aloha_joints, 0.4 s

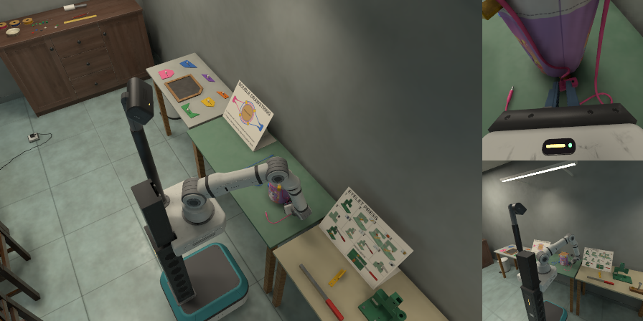R joints 30 64 97 58 53 -158, 556 -108 46, 16 69 -71, 98 -22 1, 13. Torso joints 611. Base. Camera -224 -936 1718, 33 57 -76, 86 -52 -2
[0.516, 1.115, 1.702, 1.014, 0.917, -2.754, 0.12, 0.611, 0.000, 0.000, 0.000]

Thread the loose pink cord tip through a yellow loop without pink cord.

[0.545, 0.960, 1.802, 0.928, 0.896, -2.673, 0.27, 0.611, 0.000, 0.000, 0.000]
